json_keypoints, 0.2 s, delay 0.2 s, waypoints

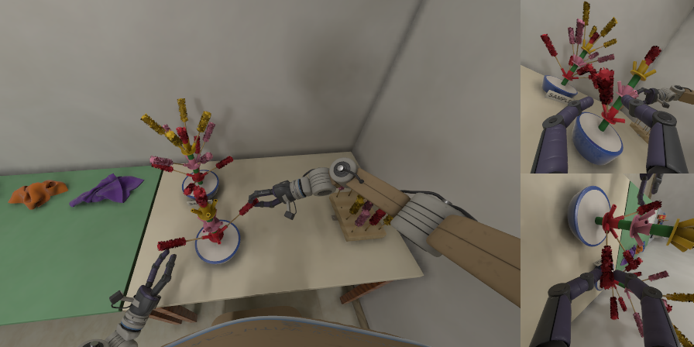R 463 -25 192, 15 82 -55, -5 56 83, 14, tips 0 -16 145, 0 15 146. L 323 245 153, 85 -45 26, -51 -62 60, 41, tips 0 29 146, 0 -28 146. Base. Head -6 49. Camera 93 -7 764, 66 -7 -75, -10 -99 0
{"right": {"points": [445.6, -124.1, 258.0, 463.8, -34.6, 178.3, 462.2, -15.7, 206.5], "thumb": [0.0, -15.7, 145.1], "index": [0.0, 14.9, 145.5]}, "left": {"points": [220.1, 298.8, 121.7, 307.2, 226.2, 171.4, 338.2, 264.0, 134.9], "thumb": [0.0, 29.2, 145.9], "index": [0.0, -28.3, 146.2]}, "base": [0.0, 0.0, 0.000], "head": [-0.100, 0.849]}

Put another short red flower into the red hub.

{"right": {"points": [441.4, -115.5, 253.7, 459.7, -23.2, 178.5, 458.7, -11.6, 195.4], "thumb": [0.0, -8.4, 142.4], "index": [0.0, 5.8, 142.4]}, "left": {"points": [219.7, 298.2, 122.1, 307.2, 225.6, 171.4, 338.3, 264.5, 134.8], "thumb": [0.0, 29.7, 145.8], "index": [0.0, -29.0, 146.1]}, "head": [-0.102, 0.850]}
